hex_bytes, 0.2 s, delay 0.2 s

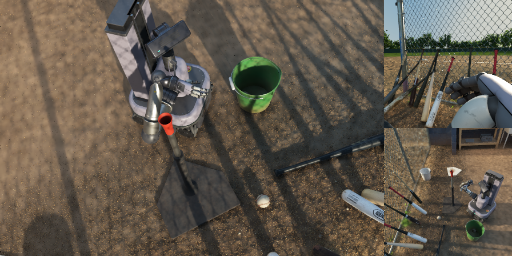R -93 1364 895, 82 51 25, 46 -33 -83, 70, tips 12 -2 105, 18 80 106, 3 81 106, -11 81 102. Camera 2029, -9 89 45, 99 10 0

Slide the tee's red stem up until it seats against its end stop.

79F8EB5F36928F188C4BE8018198017FF8047FF8017FB7FF800811800
